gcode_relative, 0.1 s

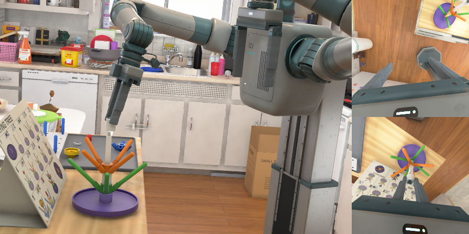R 633 22 1153, 26 3 -96, -3 100 2, 27. L 403 380 1343, 0 0 -100, 0 -100 0, 128. Camera 1136 1488 1519, -43 -88 -22, -90 42 9

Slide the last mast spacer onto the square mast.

T1 G91 G1 X-0.3 Y0.0 Z-4.6 A0.0 B0.0 C0.0 S0.2
